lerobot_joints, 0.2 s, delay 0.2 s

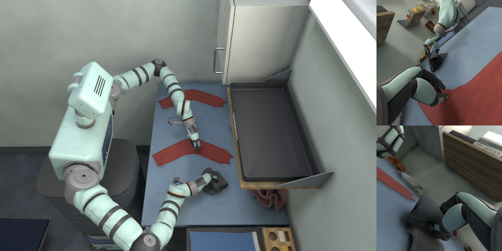R joints 82 62 -96 117 -11 -59 132, 578 -94 42, 59 29 -75, 67 33 66, 8, tips 12 22 105, 18 42 105, 3 42 108. L joints 73 67 -68 118 82 -44 23, 493 92 40, 7 -12 -99, -49 86 -14, 9, tips 13 -29 104, 18 -50 105, 3 -50 105. Torso joints 167. Base. Camera 485 -621 1072, -2 63 -77, 100 0 -2
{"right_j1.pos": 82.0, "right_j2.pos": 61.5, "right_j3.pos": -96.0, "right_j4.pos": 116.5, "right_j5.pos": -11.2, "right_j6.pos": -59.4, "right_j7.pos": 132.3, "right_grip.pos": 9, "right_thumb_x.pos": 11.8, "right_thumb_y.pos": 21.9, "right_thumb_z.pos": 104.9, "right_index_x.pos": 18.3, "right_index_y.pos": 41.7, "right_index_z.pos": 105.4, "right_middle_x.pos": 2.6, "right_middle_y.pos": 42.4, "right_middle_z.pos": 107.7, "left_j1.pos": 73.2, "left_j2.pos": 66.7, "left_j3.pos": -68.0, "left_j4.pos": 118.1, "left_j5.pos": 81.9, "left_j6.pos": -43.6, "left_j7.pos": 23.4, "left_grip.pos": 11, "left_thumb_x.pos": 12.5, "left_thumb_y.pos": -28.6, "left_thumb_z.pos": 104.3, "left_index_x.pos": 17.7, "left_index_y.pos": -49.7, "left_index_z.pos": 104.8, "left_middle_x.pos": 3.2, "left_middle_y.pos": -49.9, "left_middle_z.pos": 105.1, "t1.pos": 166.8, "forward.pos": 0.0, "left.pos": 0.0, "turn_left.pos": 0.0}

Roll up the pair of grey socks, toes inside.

{"right_j1.pos": 89.3, "right_j2.pos": 62.7, "right_j3.pos": -100.2, "right_j4.pos": 118.1, "right_j5.pos": 1.3, "right_j6.pos": -55.5, "right_j7.pos": 126.6, "right_grip.pos": 100, "right_thumb_x.pos": 13.0, "right_thumb_y.pos": -13.8, "right_thumb_z.pos": 101.6, "right_index_x.pos": 17.7, "right_index_y.pos": 89.6, "right_index_z.pos": 103.6, "right_middle_x.pos": 3.2, "right_middle_y.pos": 87.8, "right_middle_z.pos": 105.5, "left_j1.pos": 73.8, "left_j2.pos": 66.4, "left_j3.pos": -67.9, "left_j4.pos": 117.4, "left_j5.pos": 82.2, "left_j6.pos": -44.0, "left_j7.pos": 24.0, "left_grip.pos": 11, "left_thumb_x.pos": 12.6, "left_thumb_y.pos": -28.4, "left_thumb_z.pos": 104.4, "left_index_x.pos": 17.7, "left_index_y.pos": -49.8, "left_index_z.pos": 104.8, "left_middle_x.pos": 3.2, "left_middle_y.pos": -49.9, "left_middle_z.pos": 105.1, "t1.pos": 165.6, "forward.pos": -0.1, "left.pos": 0.0, "turn_left.pos": 0.0}
